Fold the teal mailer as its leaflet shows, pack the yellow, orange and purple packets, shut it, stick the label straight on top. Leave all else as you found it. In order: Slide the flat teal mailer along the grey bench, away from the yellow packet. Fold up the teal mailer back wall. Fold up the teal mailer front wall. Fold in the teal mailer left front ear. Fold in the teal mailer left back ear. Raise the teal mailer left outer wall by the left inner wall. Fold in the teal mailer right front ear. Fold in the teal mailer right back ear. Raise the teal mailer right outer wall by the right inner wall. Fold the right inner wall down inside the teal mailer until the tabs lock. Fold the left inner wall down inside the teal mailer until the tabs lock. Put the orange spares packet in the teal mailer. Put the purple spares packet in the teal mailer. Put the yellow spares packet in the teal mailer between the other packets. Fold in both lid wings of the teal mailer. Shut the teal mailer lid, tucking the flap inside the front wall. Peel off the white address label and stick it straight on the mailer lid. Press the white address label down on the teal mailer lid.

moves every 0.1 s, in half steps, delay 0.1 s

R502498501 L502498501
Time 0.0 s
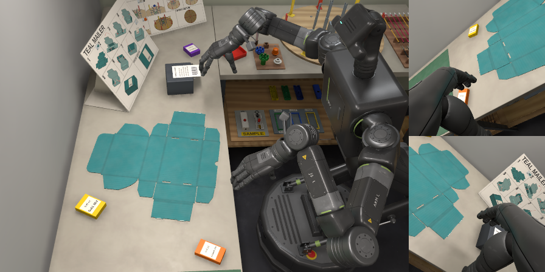C548 R517738541500600500400500490096t515488623i521606624m504606625r487607622l472604602e563729609 L540748428500600500600500510096t515512623i521394624m504394625r487393622l472396602e595733366

R503498499
R505500496498498499500
R506504490497494498500
R510508485493490496500
R513510480489488495500e509504508
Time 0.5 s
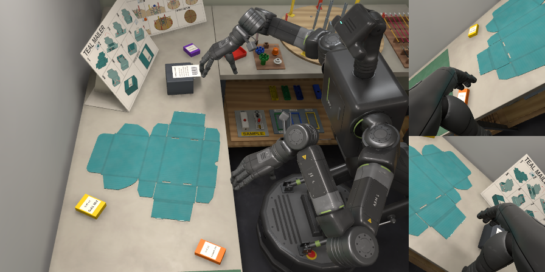C548 R518740539502600498401502487096t515488623i521606624m504606625r487607622l472604602e563730609 L540748428500600500600500510096t515512623i521394624m504394625r487393622l472396602e595733366

R516514475485486493500e511504509
R522516469484482492500e512508510
R528518463480478490500e513512509
R533516457475478487500e515512510
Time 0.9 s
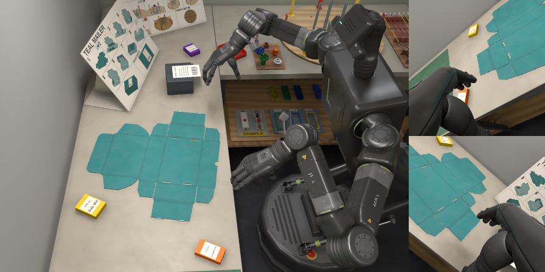C548 R522743532508599487403505474096t515488623i521606624m504606625r487607622l472604602e566731611 L540748428500600500600500510096t515512623i521394624m504394625r487393622l472396602e595733366

R537512453471476486500e517512511
R544508450465476485500e520512513
R551504447461476482500e522512517
R552496445458478480500e522512514
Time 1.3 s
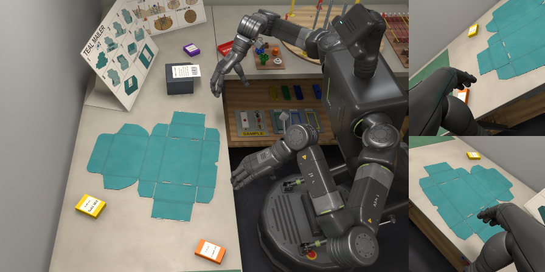C548 R531745521523592468410508457096t515488623i521606624m504606625r487607622l472604602e569734613 L540748428500600500600500510096t515512623i521394624m504394625r487393622l472396602e595734366

R553486446452480479500e527512517
R552474448447484478500e529512518
R549464453444488476500e532512521
R543452459440494476500e533510519
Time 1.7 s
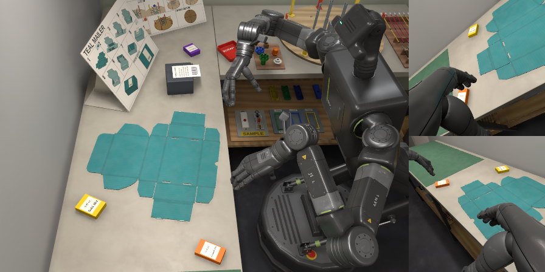C548 R542740510541571443417503444096t515488623i521606624m504606625r487607622l472604602e575736617 L540748428500600500600500510096t515512623i521394624m504394625r487393622l472396602e595733366

R531442467439500473500e535510520
R517436478436508471500e536508518
R499430490437516469500e536506518
R482432503436524466500e538504519
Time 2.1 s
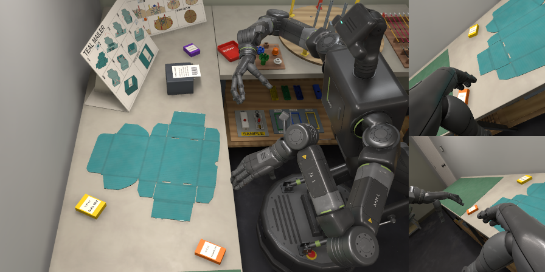C548 R546726504548531418414496448096t515488623i521606624m504606625r487607622l472604602e582737620 L540748428500600500600500510096t515512623i521394624m504394625r487393622l472396602e595733366

R457430515436532459500e531504515
R423426524431536441500e515510507
R384420533423536420500e484522488
R355426537416530405500e462532471
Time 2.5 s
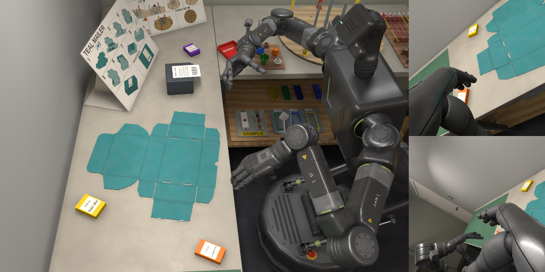C548 R531709508527473408406513469096t515488623i521606624m504606625r487607622l472604602e584739621 L540748428500600500600500510096t515512623i521394624m504394625r487393622l472396602e595733366

R339448544411526395500
R333480549411522391500
R340516549414520390500e448532455
R350550541417520389500
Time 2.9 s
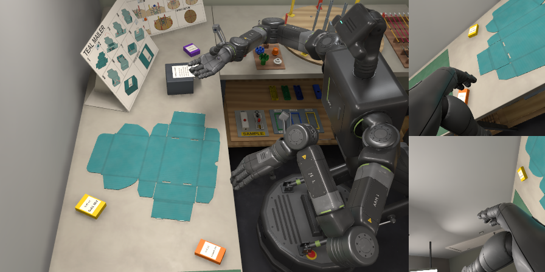C548 R495702519472424441428557461096t515488623i521606624m504606625r487607622l472604602e574746613 L540748428500600500600500510096t515512623i521394624m504394625r487393622l472396602e595733366

R365582530419518389500
R384598514418516388500
R407600497414512390500e450512444
R434586481412510401500e453502448 L503498499
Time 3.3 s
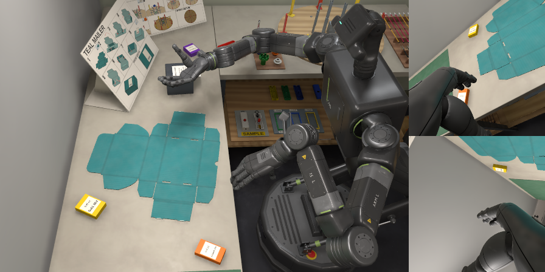C548 R469722524415449487472565429096t515488623i521606624m504606625r487607622l472604602e565750603 L540748428500600500600500510096t515512623i521394624m504394625r487393622l472396602e595733366

R453574473414512409500e456498450
R471568464422514414500e459496452
R484560459427514417500e463492455
R494556451430514420500e465490454
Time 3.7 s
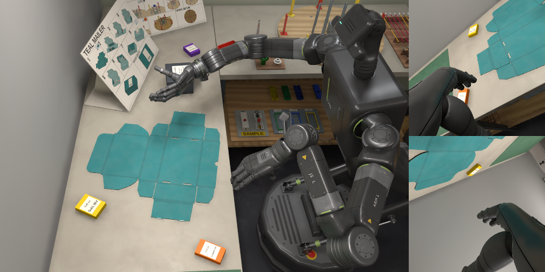C548 R460739518401508509494526404096t515488623i521606624m504606625r487607622l472604602e556750593 L540748428500600500600500510096t515512623i521394624m504394625r487393622l472396602e595733366

R504550446435516423500e469490456
R513544442442518427500e470490457
R521538445447518430500e474490459
R525534450452520431500e478488464
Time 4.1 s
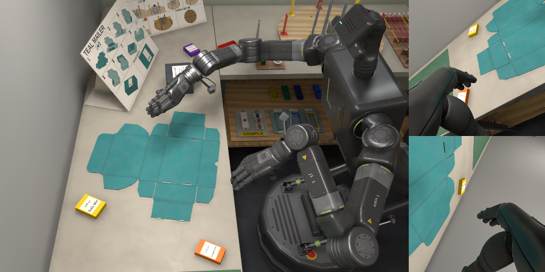C548 R463751507420560505486489402096t515488623i521606624m504606625r487607622l472604602e550748584 L540748428500600500600500510096t515512623i521394624m504394625r487393622l472396602e595733366

R526538467460522429500e482488472
R526552500472524429500e490488486
R524562537483524434500e500492507
R522562566492522442500e508492522
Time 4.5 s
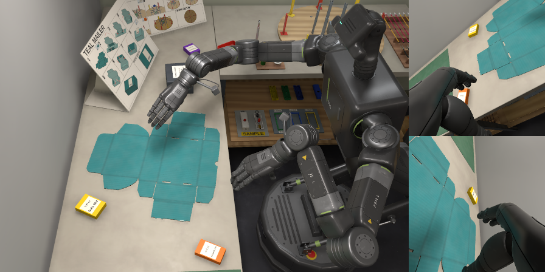C548 R469763505457590499462481409096t515488623i521606624m504606625r487607622l472604602e548745582 L540748428500600500600500510096t515512623i521394624m504394625r487393622l472396602e595733366

R522560576496520450500e512496526
R522548573498518458500e512496526
R522540562498514466500e511496524
R518528550498512470500
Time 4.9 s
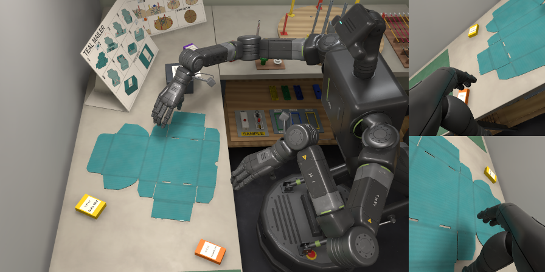C548 R474774519487599501447493416096t515488623i521606624m504606625r487607622l472604602e551745587 L540748428500600500600500510096t515512623i521394624m504394625r487393622l472396602e595733366

R516520539498508477500
R513512528498506484500
R508506517501504491500
R505500508500502496500
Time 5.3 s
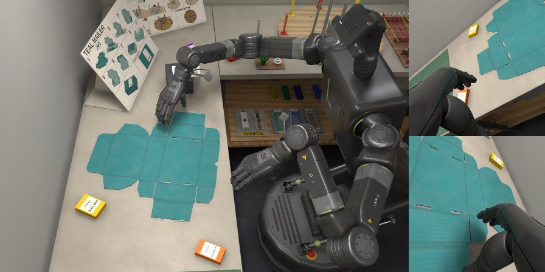C548 R477777525499600500442500418096t515488623i521606624m504606625r487607622l472604602e552744589 L540748428500600500600500510096t515512623i521394624m504394625r487393622l472396602e595733366

hold
hold
R502498501
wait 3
R502496501
R503494502
hold
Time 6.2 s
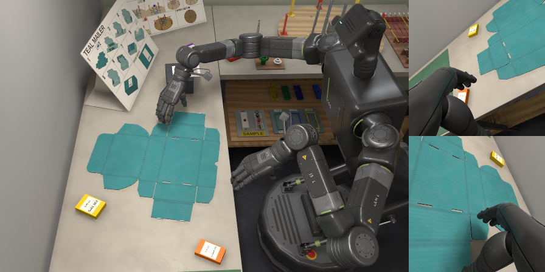C548 R477777525500600500442500418096t515488623i521606624m504606625r487607622l472604602e552744589 L540748428500600500600500510096t515512623i521394624m504394625r487393622l472396602e595733366

hold
hold
B500502497
B499509484
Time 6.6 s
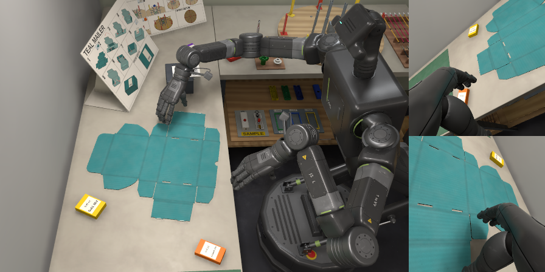C548 R478777526500600500442500418096t515488623i521606624m504606625r487607622l472604602e552744589 L540748428500600500600500510096t515512623i521394624m504394625r487393622l472396602e595733366

B497519466
B496528451
B496531446
B496528450
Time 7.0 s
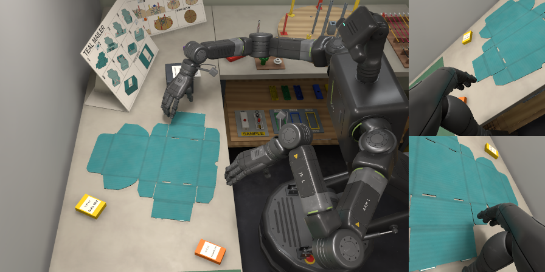C548 R485777536500600500432500426096t515488623i521606624m504606625r487607622l472604602e567744590 L535748431500600500600500497096t515512623i521394624m504394625r487393622l472396602e581733362

B497521463
B499510482
hold
hold
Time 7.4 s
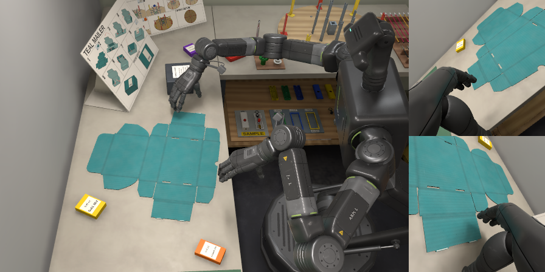C548 R489777540500600500427500431096t515488623i521606624m504606625r487607622l472604602e575744589 L532748433500600500600500490096t515512623i521394624m504394625r487393622l472396602e573733362

hold
hold
hold
R501498498
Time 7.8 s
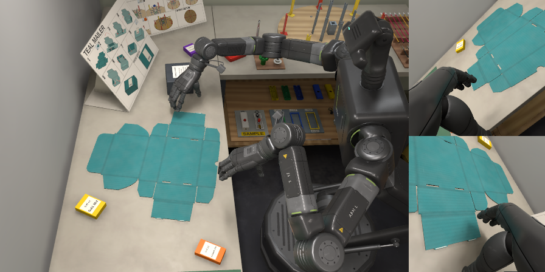C548 R489777541500600500427500431096t515488623i521606624m504606625r487607622l472604602e575744589 L532748433500600500600500490096t515512623i521394624m504394625r487393622l472396602e573733362

hold
hold
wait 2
Lt514491502i501494498m500497500
Lt545464498i502482491m500486497r499494498l499499499
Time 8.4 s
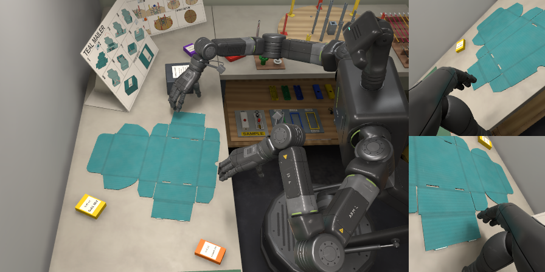C548 R489777541500600500427500431096t515488623i521606624m504606625r487607622l472604602e575744589 L532748433500600500600500490096t515512623i521394624m504394625r487393622l472396602e573733361

Lt559434481i504473484m500477494r498484493l497496498
Lt542414461i505470477m500466485r496469483l492489492
Lt502418453i503480483m500472484r496475485l489481483
Lt480446468m500478484r497480484l492487488
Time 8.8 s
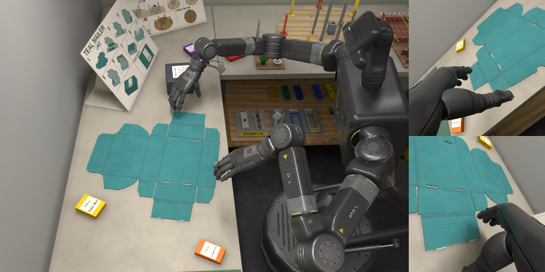C548 R489777541500600500427500431096t515488623i521606624m504606625r487607622l472604602e575744589 L532748433500600500600500490057t581436598i526365607m504363615r485369610l467389598e573733361

Li501495494r499491490l496493493
Lm501494494l498497497
Lt494497499i501497496r500498497l499498497
Rt514509502i501506498m500502500 Ll499498497
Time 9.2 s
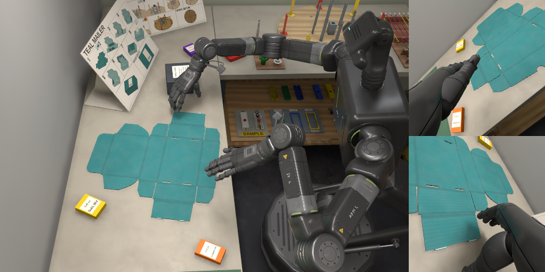C548 R489777541500600500427500431096t515488623i521606624m504606625r487607622l472604602e575744589 L532748433500600500600500490029t558397575i526361602m504347602r483356598l461379588e573733361

Rt545536498i502518491m500514497r499507498l499501499
Rt559566481i504527484m500523494r498516493l497504498
Rt542586461i505530477m500535485r496530482l493511492
Rt502582453i503520483m500529484r496525485l489519483
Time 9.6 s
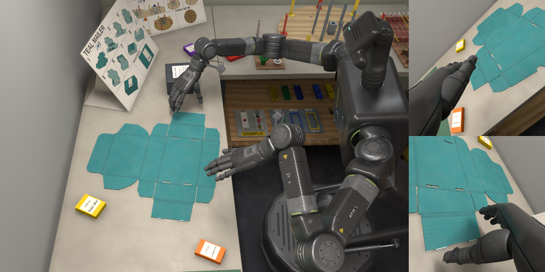C548 R489777541500600500427500431077t570534615i524627613m504625621r486618617l470605602e575744589 L532748433500600500600500490028t555396574i527360602m505346602r483355597l461380588e573733361

Rt480554468m501519487r497520485l492513488
Ri501505495m501511490r499510490l495507493
Ri501503496l498503496
R502500501t494503499i501503496m500503496r500502497 L498500499500502500500
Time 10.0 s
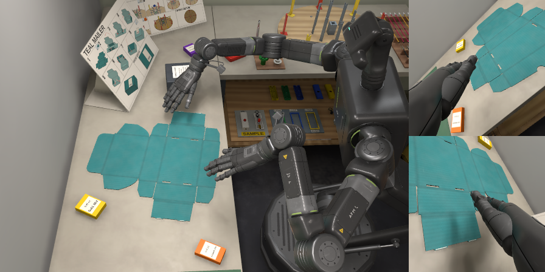C548 R489777541500600500427500431030t560602575i526641600m505652604r483643599l461620589e575744589 L532748433500600500600500490028t555396574i527360602m505346602r483355597l461380588e573733361

R502518501i500503496l499502497 L474514488500514500500
R502542504i500502498 L444530476500530500500
R502558504 L425540469500538500500
R503558502 L419542467501540503500
